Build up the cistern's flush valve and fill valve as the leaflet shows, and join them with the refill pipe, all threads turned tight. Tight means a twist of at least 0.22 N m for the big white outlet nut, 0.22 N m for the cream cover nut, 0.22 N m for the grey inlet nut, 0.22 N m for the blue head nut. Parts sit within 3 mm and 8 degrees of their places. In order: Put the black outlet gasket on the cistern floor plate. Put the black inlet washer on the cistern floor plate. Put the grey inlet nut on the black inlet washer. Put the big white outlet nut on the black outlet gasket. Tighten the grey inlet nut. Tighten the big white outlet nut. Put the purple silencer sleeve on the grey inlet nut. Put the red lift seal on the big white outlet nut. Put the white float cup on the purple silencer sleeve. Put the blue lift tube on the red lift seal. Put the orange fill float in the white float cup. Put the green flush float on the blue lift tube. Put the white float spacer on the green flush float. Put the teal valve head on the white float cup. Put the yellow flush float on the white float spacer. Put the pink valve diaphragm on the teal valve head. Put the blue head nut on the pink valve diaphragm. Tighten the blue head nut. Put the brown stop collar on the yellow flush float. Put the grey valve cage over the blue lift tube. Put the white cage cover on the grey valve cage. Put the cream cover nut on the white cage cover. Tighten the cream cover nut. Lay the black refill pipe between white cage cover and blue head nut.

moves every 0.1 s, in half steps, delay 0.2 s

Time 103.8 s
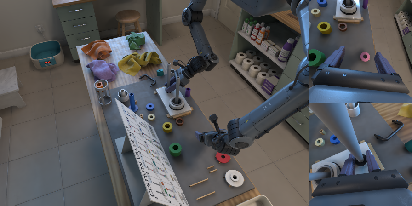C547 R514716479427568493490500600035e551652555 L558709397487568572599501517087e604591358

L552504427
L540510446
L524518469
L511518487500500500500
L505510497
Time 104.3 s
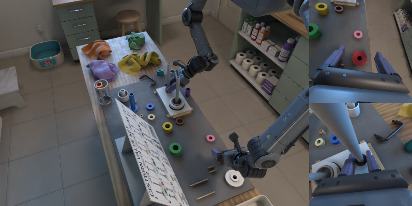C547 R514716479427568493490500600035e551652555 L571711378487569572598500518087e611590356

hold
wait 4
L502500499
L502500496
hold
hold
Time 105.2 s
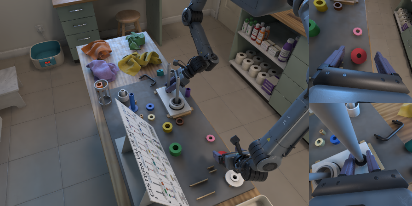C547 R514716479427568493490500600035e551652555 L572712377487568572598500518087e610592357

hold
R502500499500498500514
hold
hold
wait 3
R504494502500494500500
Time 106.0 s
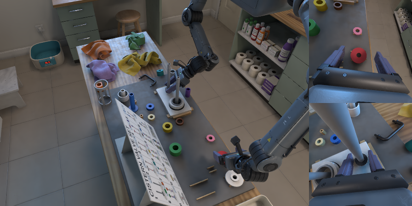C547 R514716479427568493490500599049e551652555 L572712377487568572598500518087e610592357

R517484506500484500500
R534472510500474500500e495494554
R547460512500464500500e509494576
R555454506500460500500e513492576
R558452496500464500500e520496556
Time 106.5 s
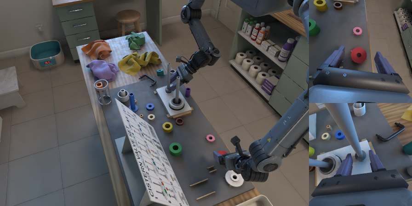C547 R519712481430569482475500597049e550651561 L572712377487568572598500518087e610592357

R559460486498470501500e524500537 L500500500
R562476484498474501500e519500524
R563492485500474500500
R556510485500474500500
R543524486500478500500e489494509
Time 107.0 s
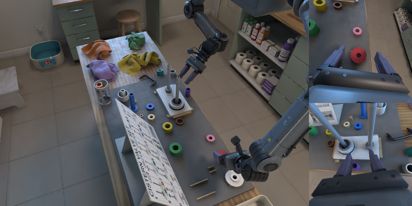C547 R536702478439568461446500584049e555651575 L572712377487568572598500518087e610592357

R522532489500486500500e480496498
R504526491e485498495
R500512496
hold
hold
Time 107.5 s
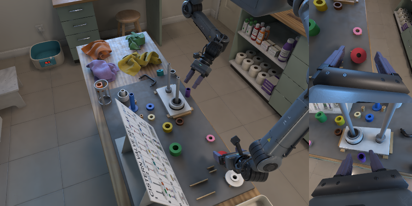C547 R544708475444568453435500576049e553650576 L572712377487568572598500518087e610592357

R498500501
hold
hold
hold
R498500501
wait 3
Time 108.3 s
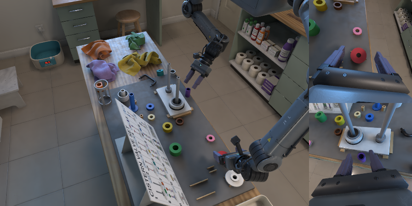C547 R544708476445568453435500576049e552650576 L572713377487568572598500518087e610592357

R496514498
R492528495
R490540492
R489546490500498500500
R491538493
R493526497
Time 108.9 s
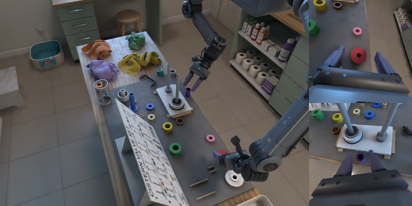C547 R542713475444568453435500576049e552650575 L572713377487568572598500518087e610592357

R497514499
hold
R500500500
hold
hold
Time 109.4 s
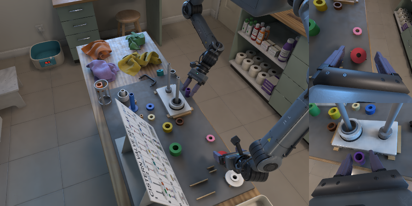C547 R541720473445568452435500576049e552650574 L572713377487568572598500518087e610592357

hold
R500500500500500500470
hold
hold
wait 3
R498490501
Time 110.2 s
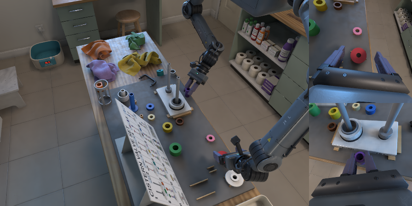C547 R541720473445568452435500576026e552650574 L572712377487568572598500518087e610592357

R498470501500500500492
R495448508500496500500
R490430518500488500500
R480418526500480500500
R475412532500476500500e436444569
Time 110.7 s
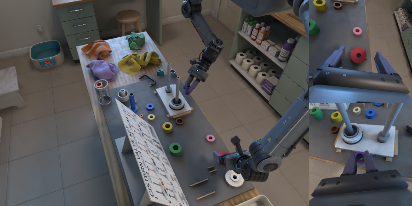C547 R540713474446569452434500575026e551649577 L572712377487569572598500518087e610592357

R471410529498476501500e436432571
R469412523498478501500
R466412513500480500500
R461412505499480498500
R457418495499484498500
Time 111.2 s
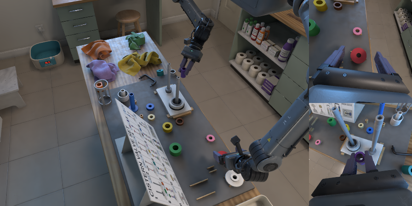C547 R533689482456568441420500560026e535633595 L572712377487568572598500518087e610592357

R458428488500490500500
R460442480500494500500
R459460478
R462480483
R470502490
